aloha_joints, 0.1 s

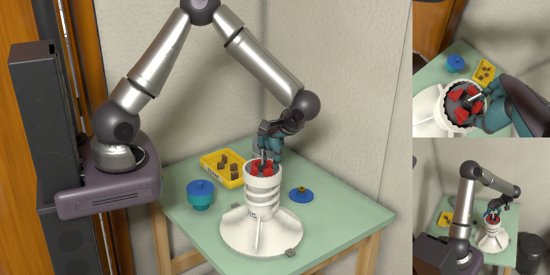R joints -11 44 -37 98 -126 -81 27, 464 -17 875, 0 -1 -100, -24 97 -1, 20, tips 15 21 124, 15 69 126, 6 45 63, -10 43 57, -22 41 51. Torso joints 647. Base. Camera -4 -1044 1577, 24 84 -48, 96 -29 -4
[-0.197, 0.774, -0.637, 1.706, -2.197, -1.407, 0.473, 0.21, 0.015, 0.021, 0.124, 0.015, 0.069, 0.126, 0.006, 0.045, 0.063, -0.010, 0.043, 0.057, -0.022, 0.041, 0.051, 0.647, 0.000, 0.000, 0.000]

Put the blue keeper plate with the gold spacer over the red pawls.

[-0.211, 0.728, -0.657, 1.700, -2.224, -1.441, 0.508, 0.24, 0.015, 0.021, 0.124, 0.015, 0.072, 0.126, 0.006, 0.045, 0.069, -0.010, 0.041, 0.060, -0.021, 0.040, 0.054, 0.647, 0.000, 0.000, 0.000]
